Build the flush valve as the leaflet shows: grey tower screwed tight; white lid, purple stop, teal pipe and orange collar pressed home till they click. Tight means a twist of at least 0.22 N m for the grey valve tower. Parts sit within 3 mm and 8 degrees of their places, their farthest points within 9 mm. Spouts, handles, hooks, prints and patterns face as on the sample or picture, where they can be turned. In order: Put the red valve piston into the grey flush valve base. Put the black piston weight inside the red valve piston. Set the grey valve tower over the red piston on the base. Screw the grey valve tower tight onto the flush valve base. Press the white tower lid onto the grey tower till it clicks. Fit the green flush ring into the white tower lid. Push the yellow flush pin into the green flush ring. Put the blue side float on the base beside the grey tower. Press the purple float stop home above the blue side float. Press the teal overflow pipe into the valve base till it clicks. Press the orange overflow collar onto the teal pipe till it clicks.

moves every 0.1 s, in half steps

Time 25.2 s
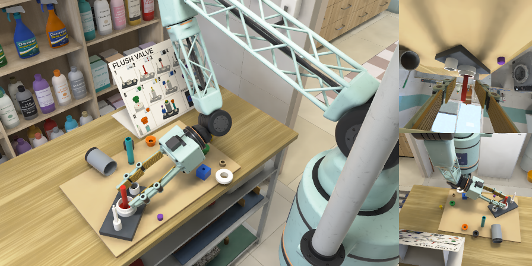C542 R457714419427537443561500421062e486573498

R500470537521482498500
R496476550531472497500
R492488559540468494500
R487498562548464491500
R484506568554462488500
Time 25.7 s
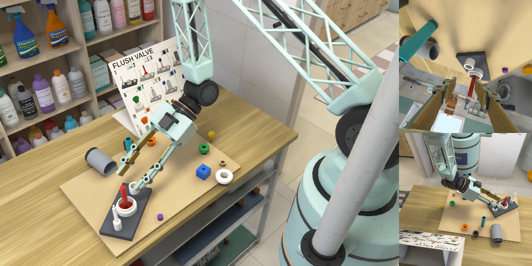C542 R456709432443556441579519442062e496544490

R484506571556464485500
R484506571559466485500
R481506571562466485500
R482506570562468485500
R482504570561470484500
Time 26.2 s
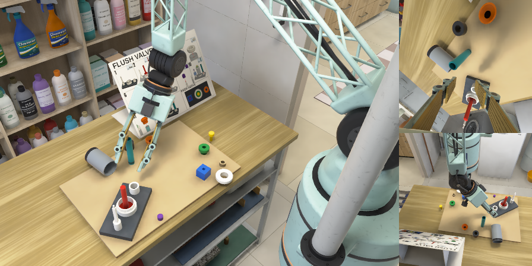C542 R453711449465584459594529480062e498522469

R482504570561472484500
R481504571561474487500
R481502571562474488500
R484504571561474487500
R482504570559476488500
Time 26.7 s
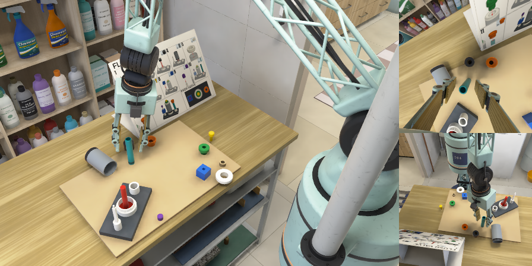C542 R448712470483598504596516522062e492516451

R481504568558478489500
R482508553545482494500
R489518534531490497500
R495518520518496498500
R499510504510498498500
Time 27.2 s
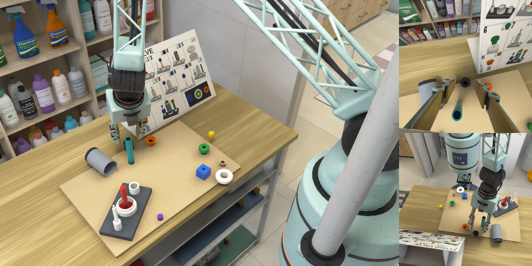C542 R445715483485593533592501538062e483521444

R501504499
hold
R500502500
hold
hold
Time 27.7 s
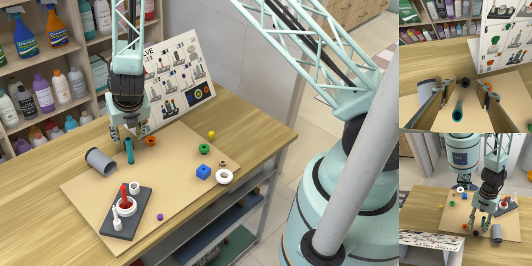C542 R445716483486592535592500539062e482522443

R499510504
R497524509
R494530511
R493528510
R496518507
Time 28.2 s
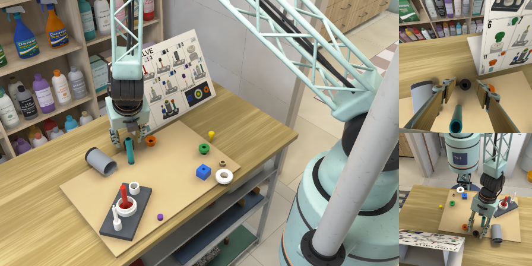C542 R444722485486593535592499539062e479528445

hold
R501500499
hold
R500502500500500500460
R500500500500500500460
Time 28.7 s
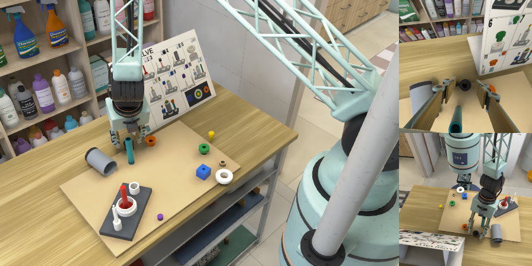C542 R444722485486592535592500538060e478528446

R500500500500500500460
R500500500500500500460
R500500500500500500460
hold
hold
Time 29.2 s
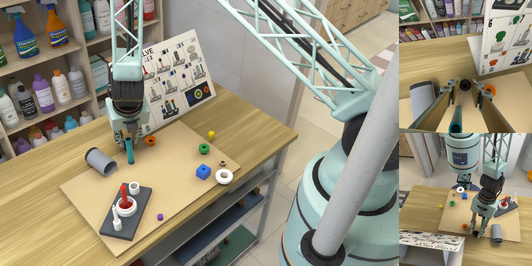C542 R444722485486592535592500538036e478528446

hold
hold
R500490500
R500472500
R501444499
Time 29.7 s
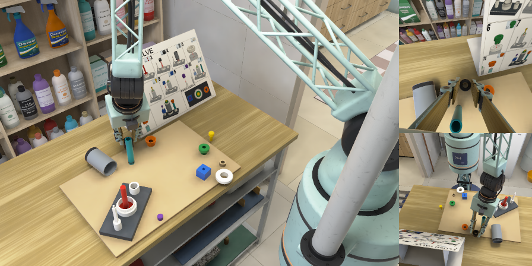C542 R444718485485592535592500539035e480526445

R501416499
R501400490
R503396477499500499500
R505404458
R509416439500498497500
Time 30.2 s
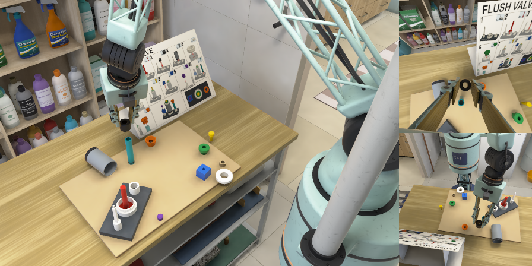C542 R445691478485592535592501539035e495505435

R510434418501496499500
R513450407
R516464398499496499500
R516476392497496497500
R514490391497496497500
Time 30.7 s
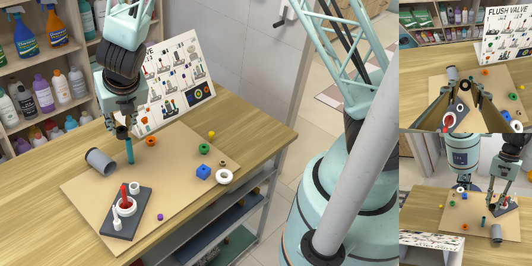C542 R448679452483592535591500542035e504492415

R516502390497496497500
R517514391
R517522391496496499500
R514526397
R513528404497496497500
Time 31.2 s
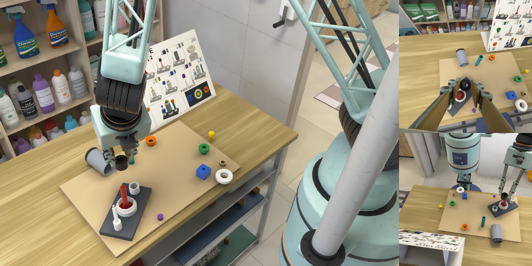C542 R452683423482592535589500545035e502492395

R510532426
R508536457497498500500
R504528484
R501514496
R501504499
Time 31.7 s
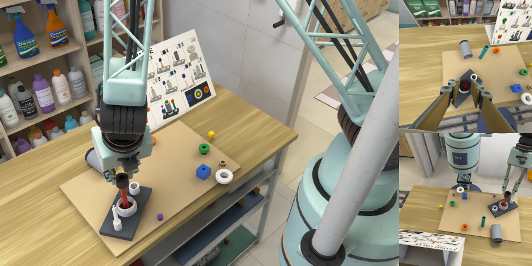C542 R453689415482592534589500546035e497497387

hold
hold
hold
R499504499
R499510499
R499514499
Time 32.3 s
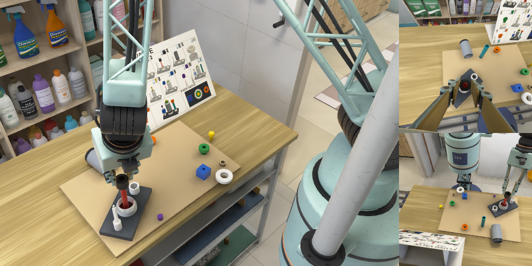C542 R453691415482592534589500546035e495498387

R500518500
R500532500
R500550500
R500566500
R500574500
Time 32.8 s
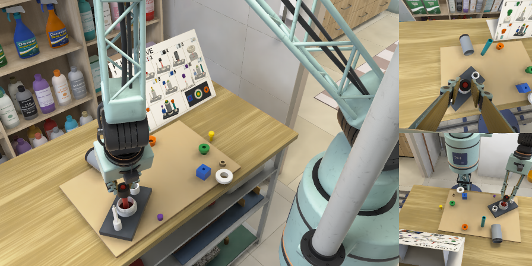C542 R453700415483592534589500546035e485507387

R500566500
R501554499
R501536499
R500524500
R500512500
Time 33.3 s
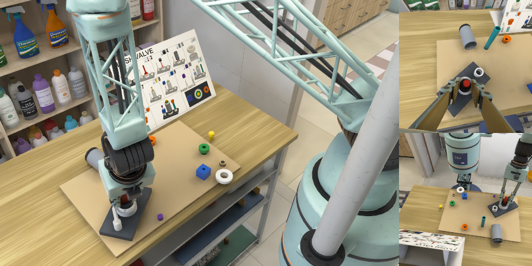C542 R453715415482592534589500546035e474519386

hold
R500500500
hold
R500500500500500500536
R500500500
hold
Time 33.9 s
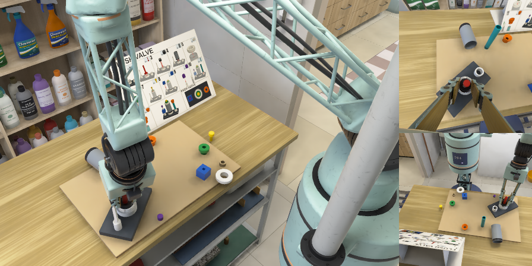C542 R453716415482592534589500546037e474520386

hold
hold
hold
R500498500
R501486499500498500500
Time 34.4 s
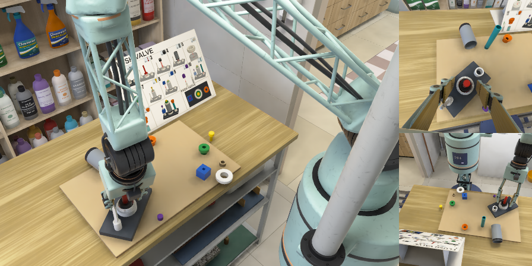C542 R453716415482592534589500546071e474519386

R501472501501496501500
R492472528507488507500
R475484560514480514500
R466494578517476517500
R467496580519474518500
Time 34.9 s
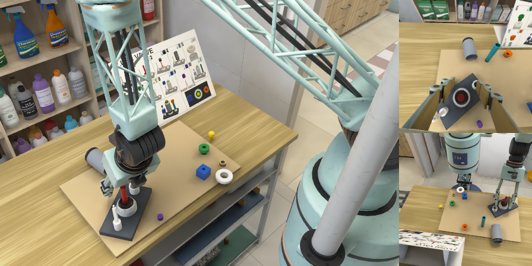C542 R449710425470588538581502558071e475518393

R466494581520474520500
R466496581523474520500
R468496575524478518500
R470498568521482515500
R474504553516488513500
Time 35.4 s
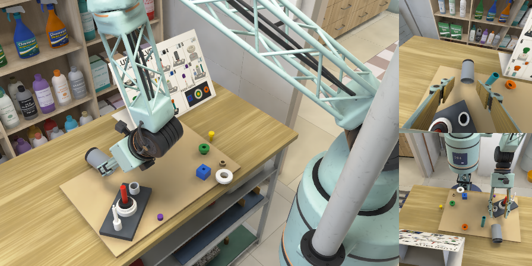C542 R440709446450575543566501575071e468529411

R479512536511492508500
R487512516
R494506506
hold
hold
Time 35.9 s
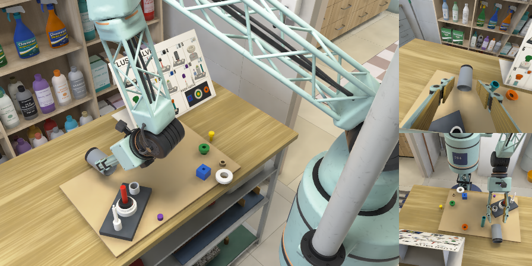C542 R437711451446571545563500577071e465534416

hold
hold
R494510506
R485520513
R472534523
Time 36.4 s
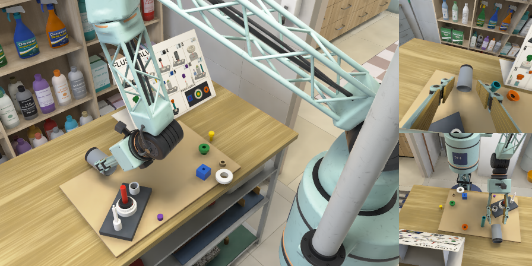C542 R436712451446571545563500577071e464537417

R466542529
R465546530
R468542527
R476530519
R485518513499502501500
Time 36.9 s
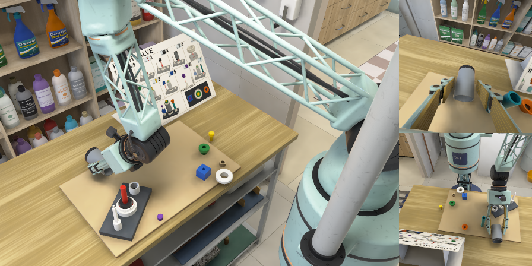C542 R428723459446571545564499577071e459547424

R494508506
R499502501500500500500
hold
hold
R500500500500500500460
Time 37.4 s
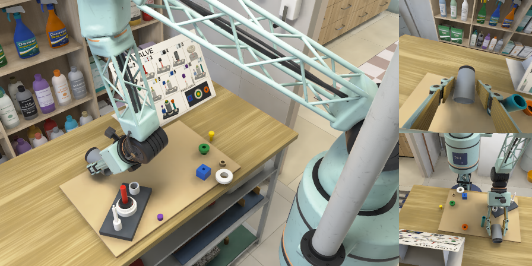C542 R426725460446571545564500577071e459548424

R500500500500500500460
R500500500500500500460
R500500500500500500460
R500500500500500500490
R500500500500500500490
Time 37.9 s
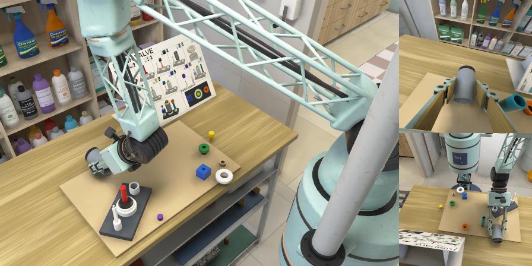C542 R426725460446571545564500577057e459548424

R500500500500500500490
hold
R500498500
R500488500
R501472499
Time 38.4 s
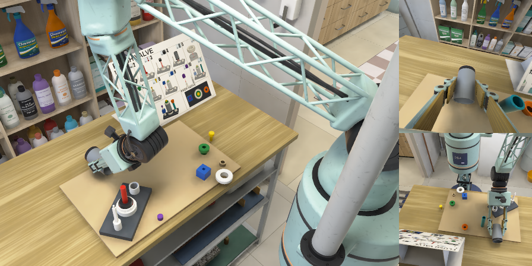C542 R426723460446571545564500577056e459547424

R508448489494508494500
R517430477487518490500
R529432461477532486500
R536442449466546483500
R538450442455552484500
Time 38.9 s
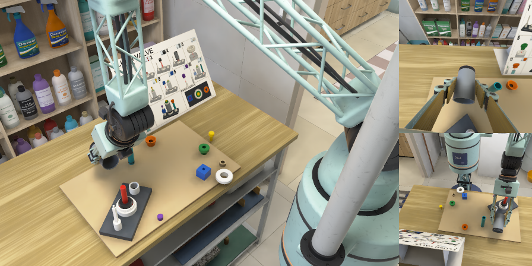C542 R433707451465583542583507556056e473522414

R538452442448552488500
R535456444441550495500
R532458444436552499500
R529460453441546501500
R521468462449538503500
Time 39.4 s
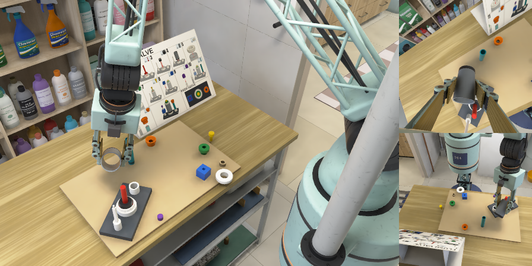C542 R442696437479597509598521505056e493502419

R517476469453532505500
R521478467453534505500
R522468463446542509500
R526464456441548512500
R528460454437552513500
